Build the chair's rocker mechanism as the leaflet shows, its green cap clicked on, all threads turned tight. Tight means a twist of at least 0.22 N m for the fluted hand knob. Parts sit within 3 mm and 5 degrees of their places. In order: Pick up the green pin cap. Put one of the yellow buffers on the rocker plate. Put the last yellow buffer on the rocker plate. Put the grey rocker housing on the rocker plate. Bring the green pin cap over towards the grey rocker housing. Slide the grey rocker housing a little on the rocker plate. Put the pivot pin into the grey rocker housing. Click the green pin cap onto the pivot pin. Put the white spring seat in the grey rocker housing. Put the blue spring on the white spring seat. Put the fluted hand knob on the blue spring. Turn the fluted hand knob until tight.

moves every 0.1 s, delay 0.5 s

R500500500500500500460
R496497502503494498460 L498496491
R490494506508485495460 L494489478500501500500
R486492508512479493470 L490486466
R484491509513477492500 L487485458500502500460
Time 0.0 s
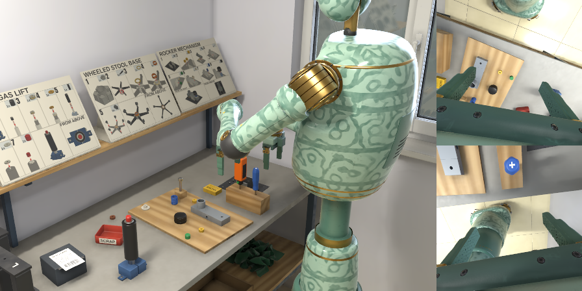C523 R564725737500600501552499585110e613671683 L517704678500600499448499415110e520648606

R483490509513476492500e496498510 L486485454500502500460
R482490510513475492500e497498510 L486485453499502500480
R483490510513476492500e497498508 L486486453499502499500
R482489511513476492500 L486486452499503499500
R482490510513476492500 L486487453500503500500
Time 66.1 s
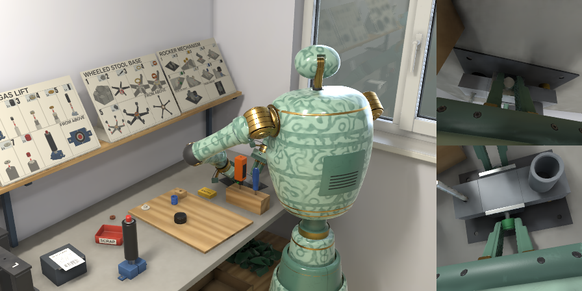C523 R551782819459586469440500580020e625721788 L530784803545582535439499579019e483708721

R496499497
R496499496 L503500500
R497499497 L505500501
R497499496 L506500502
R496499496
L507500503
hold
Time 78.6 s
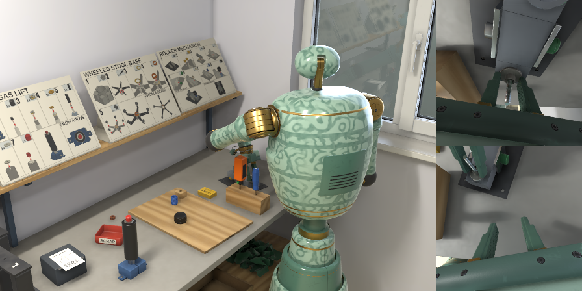C523 R585767798454587519539500592040e664743745 L548776797522593469580501560030e505705752

L470462485501488506500
L461471481500487506522
L456481478500487506500
L453489477501486507500
L451495477502485507500
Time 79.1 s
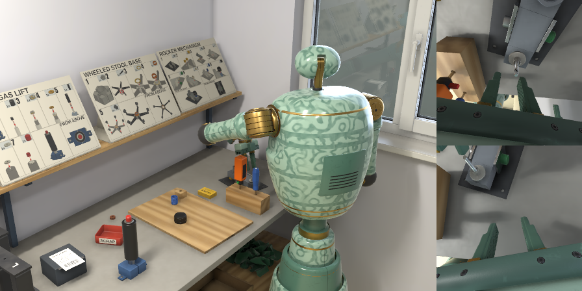C523 R585767798454586519539500592040e664743745 L543757795519595474573504568030e494695749

L451500477502485506500
L451505477502484506500
L452508477502484506500
L453510478502484506500
L453512478503484506500
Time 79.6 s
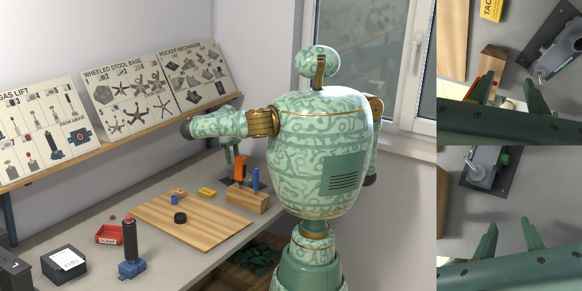C523 R585767798454586519539500592040e664743745 L519748784513597482552509585052e477685732

L453514478504485506500
L455516479504486505500
L454518479503486504500
L455519480503487504500
L456522480504488504500
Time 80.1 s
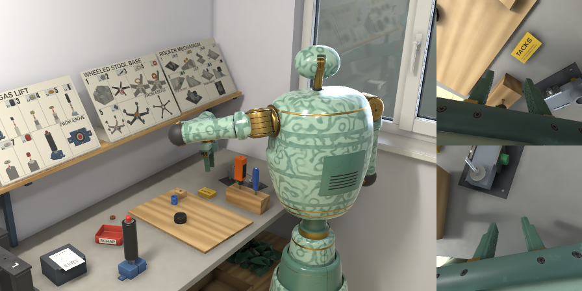C523 R585767798454587519539500592040e664743745 L493752772507599490523508597052e469683710

L462523482504489503500
L470523485503491502500
L481518491501495502500e500499499
L492508496e500499501
L499501500
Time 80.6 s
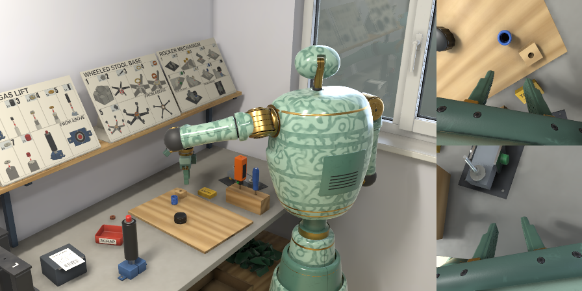C523 R585767798454587519539500592040e664743745 L470761762501600497499503600052e468682697

hold
hold
L500510501501499499500
L501521501
L501523501501499499500
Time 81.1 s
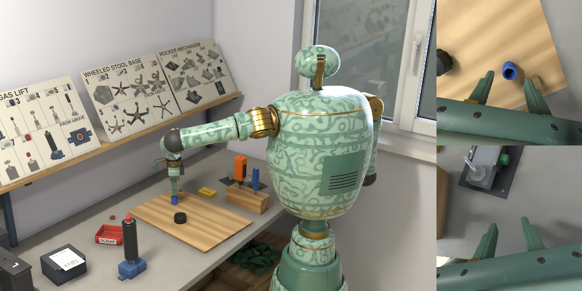C523 R585767798454587519539500592040e664743745 L459770756499600499489500599052e468682693

L500520500
L500512500500500500500
L500505500
hold
hold
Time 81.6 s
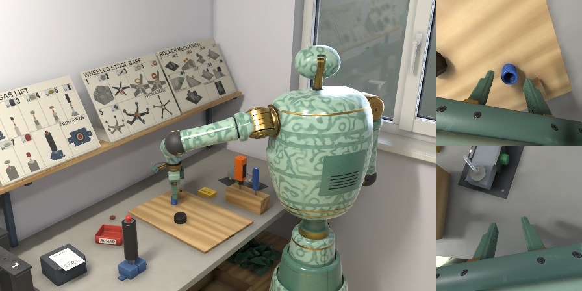C523 R585767798454587519539500592040e664743745 L459778757500600500487500599052e469685695

L501499500500500500468
hold
hold
hold
hold
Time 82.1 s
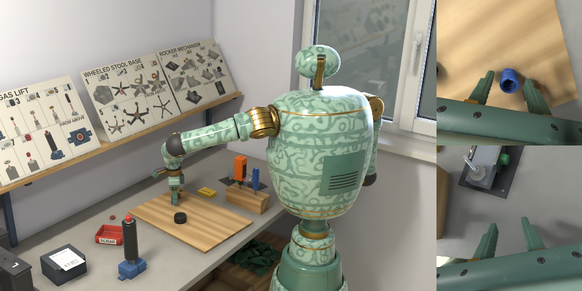C523 R585767798454587519539500592040e664743745 L459781757500600500487500599052e469687696

hold
L503488501
L509477504
L520472509
L532471514
L538473517
L541475518
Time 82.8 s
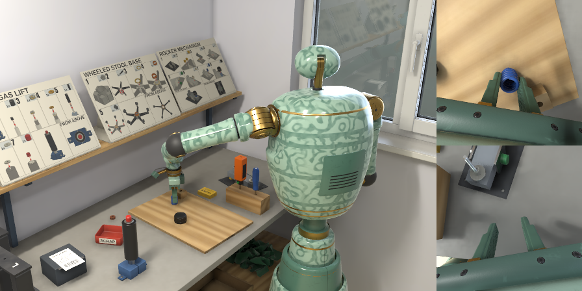C523 R585767798454587519539500592040e664743745 L459781757500600500487500599028e469687696

L543477519
L542478520
L542480520499501500500e501499526
L543481520
L544481520
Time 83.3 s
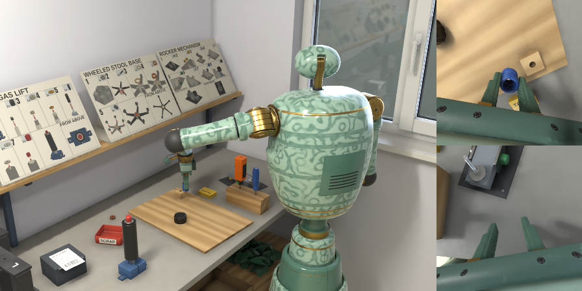C523 R585767798454587519539500592040e664743745 L474766764499600501487499599028e468683696

L544482520
L545485520
L545487520
L544488521
L545490521
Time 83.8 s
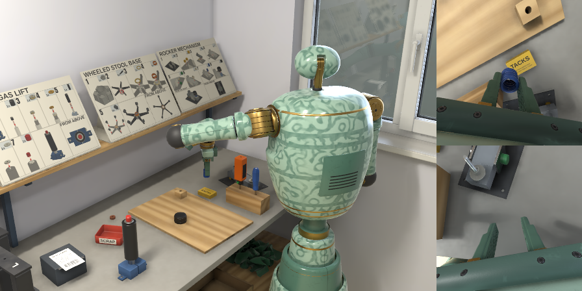C523 R585767798454587519539500592040e664743745 L499754776499600500488500599028e470683712

L546493521
L546497521
L544506521
L541515519500501500500
L530524514
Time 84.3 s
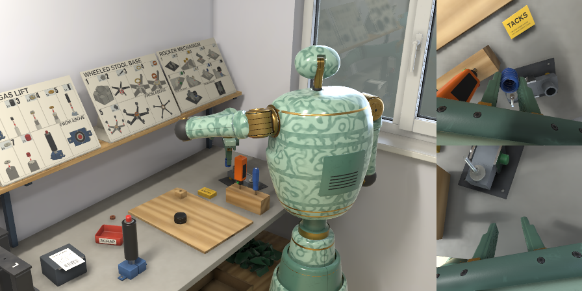C523 R585767798454587519539500592040e664743745 L524747787499600500488500599028e477684733

L517529507501500500500
L507521502
L502507500
hold
hold
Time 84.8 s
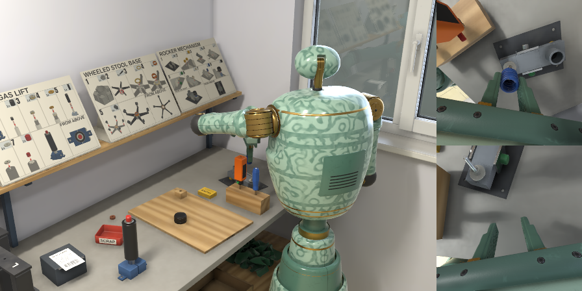C523 R585767798454587519539500592040e664743745 L545751797498600499489501599028e490686749

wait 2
L500510500
L501520500499500499500
L501524500
L500523500
L500518500
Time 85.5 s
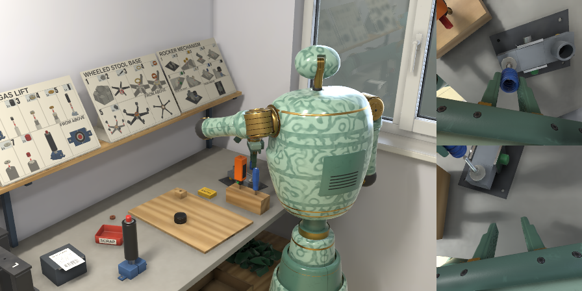C523 R585767798454587519539500592040e664743745 L548758798499600500489500599028e495692751

L500513499
L500511500
L500510500
L500505500
hold
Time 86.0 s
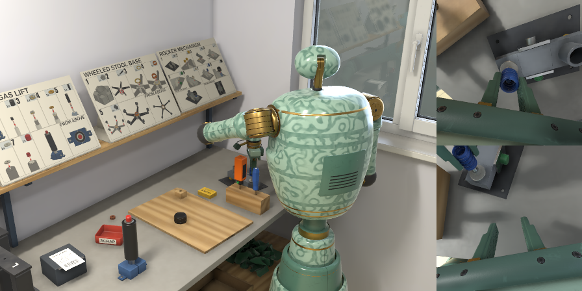C523 R585767798454587519539500592040e664743745 L548768799499600499489501599028e497698750

hold
L500503499500500500518
hold
hold
hold
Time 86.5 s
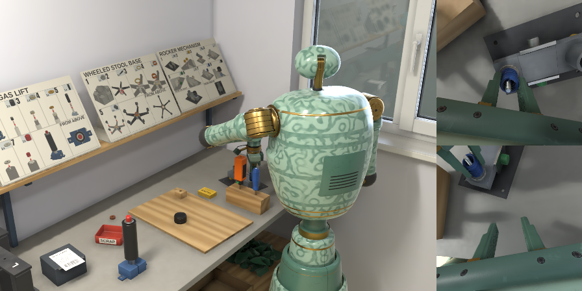C523 R585766798454586519539500592040e664743745 L548773799499600500489500599028e498701750

L500497500
L500485500
L499470498
L493459496
L486456493
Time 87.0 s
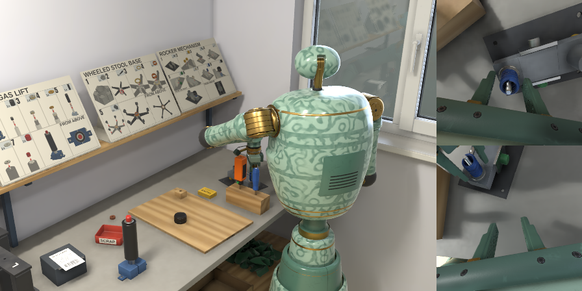C523 R585767798454587519539500592040e664743745 L548774798499600499489500599046e498701749

L475461490
L464468488
L457477488
L453485489499500500532
L451491489
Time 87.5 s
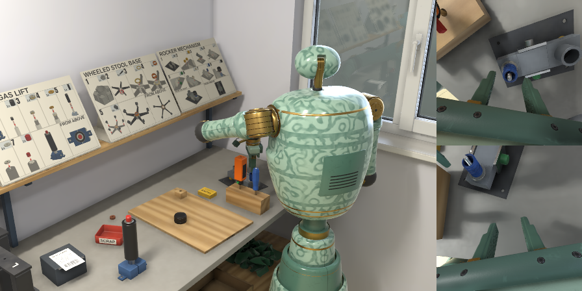C523 R585767798454586519539500592040e664743745 L545758797499600500489500599046e492692749

L450494489
L450497488500500501500
L452500486
L453502483
L454505479
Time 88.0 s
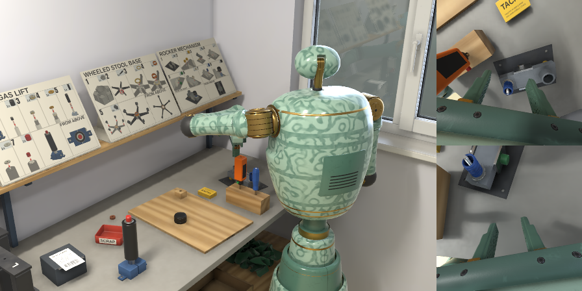C523 R585767798454587519539500592040e664743745 L522746791500600500489500599078e478683734

L457507475
L461509470
L466510465
L471511461
L477513457501500501500
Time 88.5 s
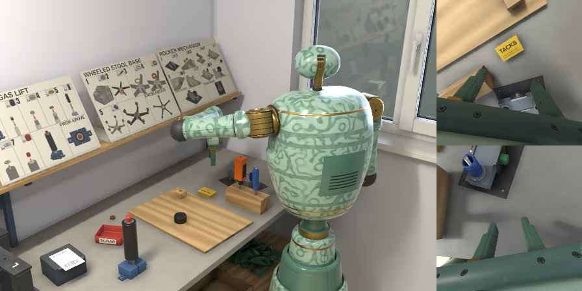C523 R585767798454587519539500592040e664743745 L497746784499600499489501599078e471681720

L483515455
L488515454
L491515453
L493517453
L494518453
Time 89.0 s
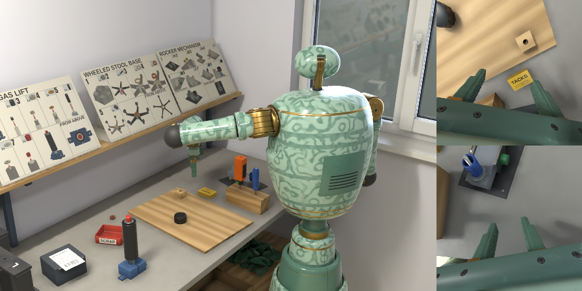C523 R585767798454587519539500592040e664743745 L477753763499600500489500599078e467678694

L493519454
L491521457
L490522465
L490520475
L494513487
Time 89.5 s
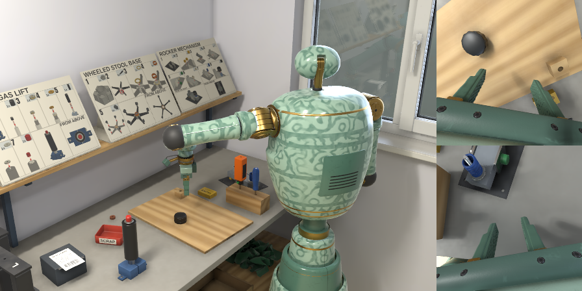C523 R585767798454587519539500592040e664743745 L472761739498600500489500599078e469672678

hold
hold
hold
L502510499500499500500
L503521498500499499500
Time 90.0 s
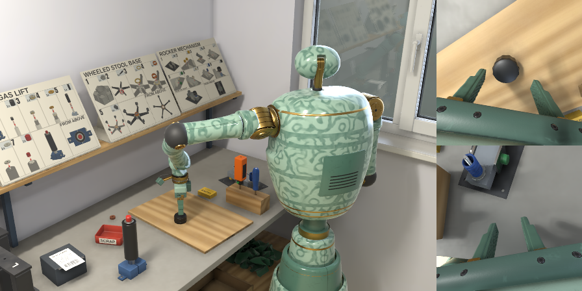C523 R585767798454587519539500592040e664743745 L467772721499600500489500599078e471667669

L502523499500499499500
L501520499
L501512499
L500504500
L500501500
hold
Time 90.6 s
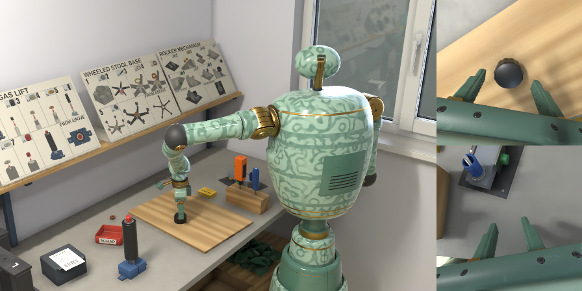C523 R585767798454587519539500592040e664743745 L468777720499600500488500599078e471669671

hold
L500499500500500500462
hold
hold
hold
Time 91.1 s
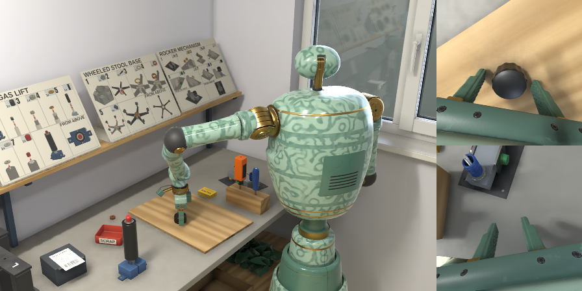C523 R585767798454587519539500592040e664743745 L468783720500600500487500599078e470673673

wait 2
L503489503
L506478509
L509473522
L510474536
L509476544
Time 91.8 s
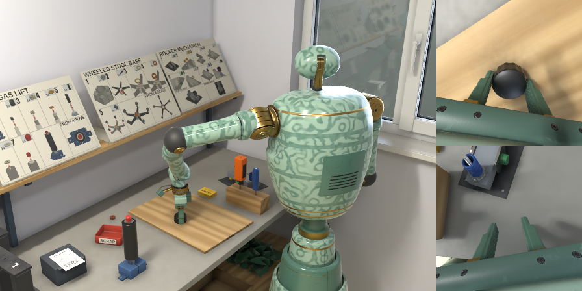C523 R585767798454587519539500592040e664743745 L468783720500600500487500599052e470673673

L507478547
L507480548
L508481547e496513533
L511481549e496509537
L513482548e498509539
